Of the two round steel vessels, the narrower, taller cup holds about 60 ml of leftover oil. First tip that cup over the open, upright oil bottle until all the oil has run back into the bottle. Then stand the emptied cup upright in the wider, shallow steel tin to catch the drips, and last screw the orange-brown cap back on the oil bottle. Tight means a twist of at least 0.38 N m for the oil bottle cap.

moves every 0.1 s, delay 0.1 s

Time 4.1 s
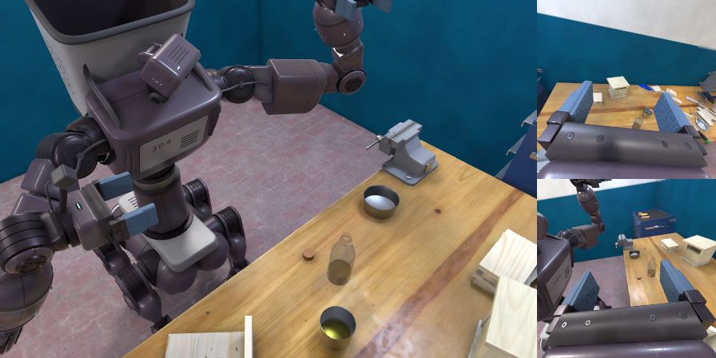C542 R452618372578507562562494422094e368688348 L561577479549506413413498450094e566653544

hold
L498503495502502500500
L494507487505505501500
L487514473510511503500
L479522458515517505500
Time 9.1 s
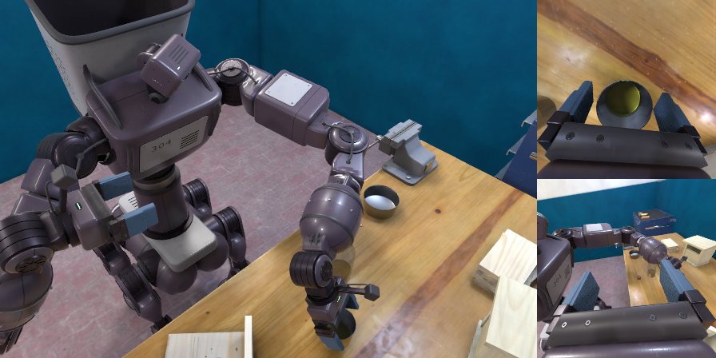C542 R452618372578507562562493422094e368688348 L548708360544587479456500410094e554654451

hold
L500500500
hold
hold
hold
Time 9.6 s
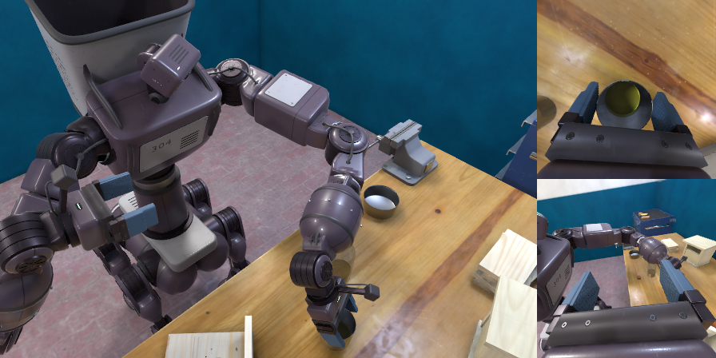C542 R452618372578507562562494422094e368688348 L548708360544587479456500410079e554654451

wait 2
L500492500
L500482501
L500463503e505477503
L499449506e507469505
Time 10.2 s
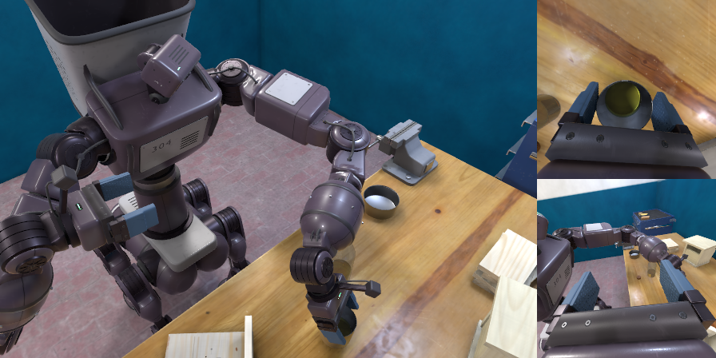C542 R452618372578507562562494422094e368688348 L548704360544587479456500410079e554652451

L499439510500501501500
L498440515501502502500
L498442522501503504500
L496445528501504507500
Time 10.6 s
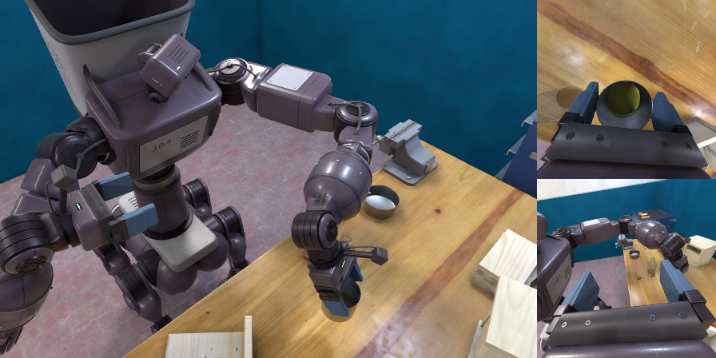C542 R452618372578507562562494422094e368688349 L547680365542588478454500411079e558640455

L495453533501504512500
L495461535502505517500
L496472536503505520500
L496480534503504522500
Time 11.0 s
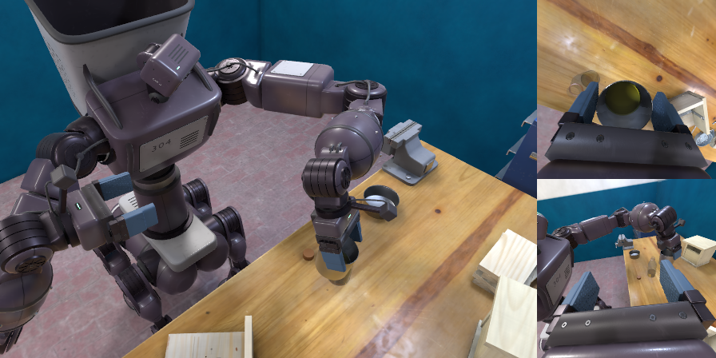C542 R452618372578507562562494422094e368688349 L544662378524594477449492414079e564632467

L496488532504504522500
L496495531504504522500
L498502529504503522500
L499509528504503522500
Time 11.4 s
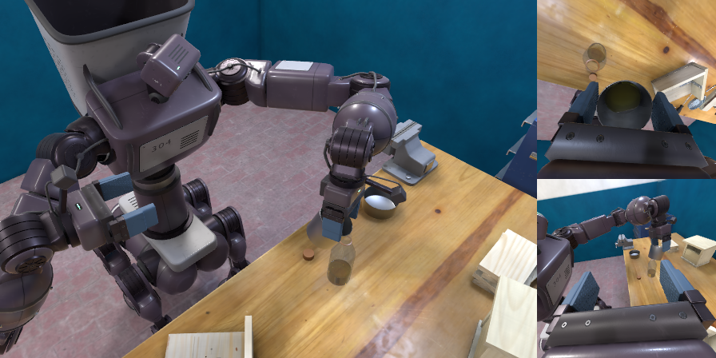C542 R452618372578507562562494422094e368688348 L543658391494598480448480417079e569633479

L501520526504502520500
L502530523504501517500
L503530515503500511500e504516519
L503523508501500506500
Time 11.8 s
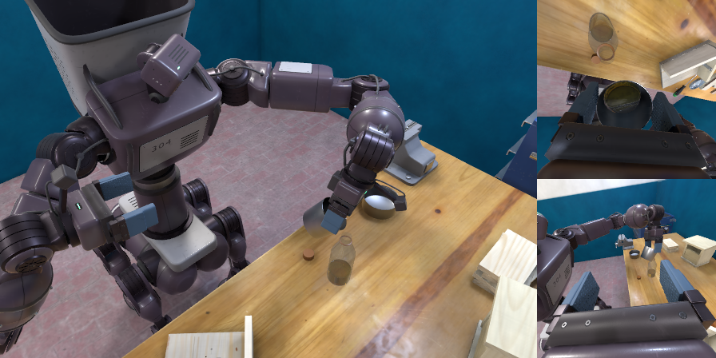C542 R452618372578507562562494422094e368688348 L543666401469594486453471417079e572640490

L502511502
hold
hold
hold
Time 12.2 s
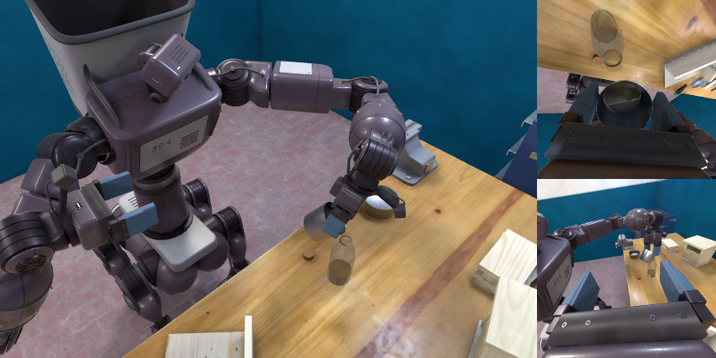C542 R452618372578507562562493422094e368687348 L544671402466593485454470417079e573643493

hold
hold
hold
hold
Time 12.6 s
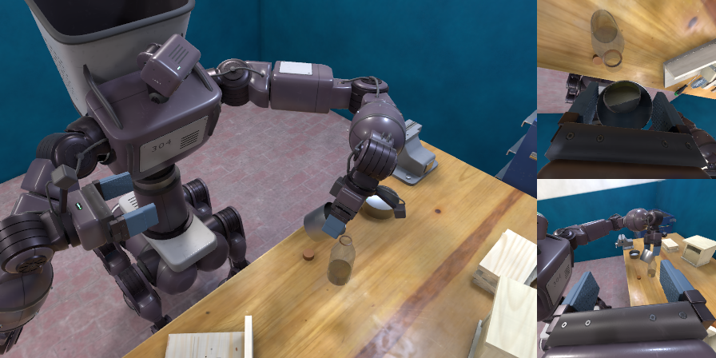C542 R452618372578507562562494422094e368688348 L544671402466593486454470417079e573643493

hold
hold
hold
L501501500501501502500
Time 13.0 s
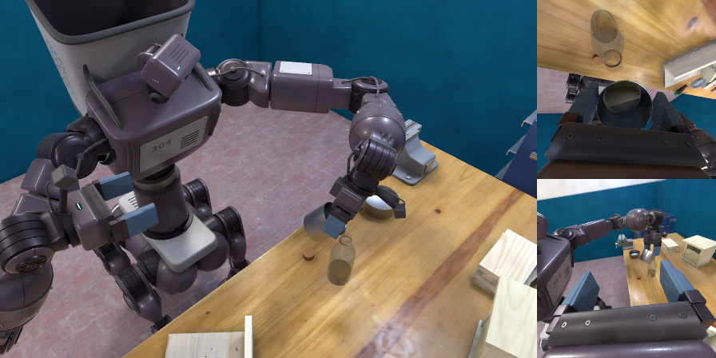C542 R452618372578507562562494422094e368688348 L544671402466593486454470417079e573643493

L502501499501501504500
L502502499501500507500
L502502499502500508500
L502503499502500508500
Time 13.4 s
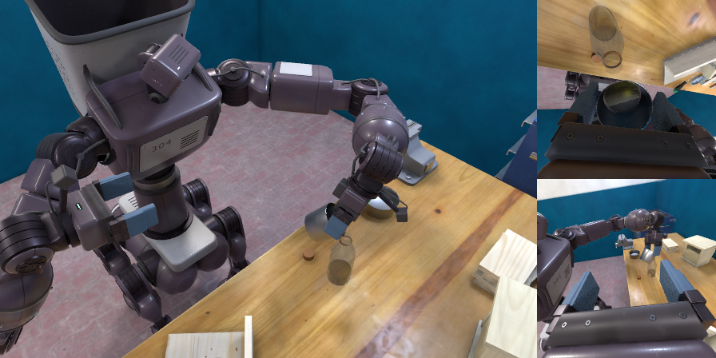C542 R452618372578507562562494422094e368688348 L544671402460591487455468416079e572644493

L501502499502500507500
L500502500501500505500
L500501500501500504500
hold
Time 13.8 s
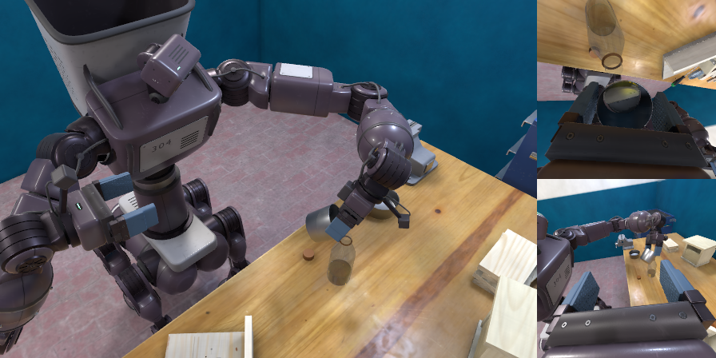C542 R452618372578507562562494422094e368688348 L545672402453587489458466416079e572647492

L501500500500500502500
hold
L500500501500500502500
L500500500
